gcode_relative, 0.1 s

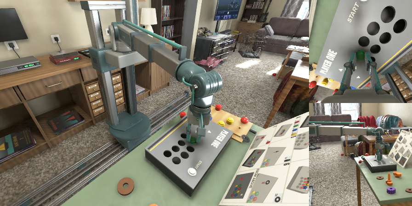R 839 -281 81, 0 0 -100, -81 -59 0, 24. Base. Camera 1004 -672 513, -57 60 -57, 72 69 1

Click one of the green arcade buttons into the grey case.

G91 G1 X0.0 Y0.2 Z-1.3 A0.0 B0.0 C0.0 S11.8
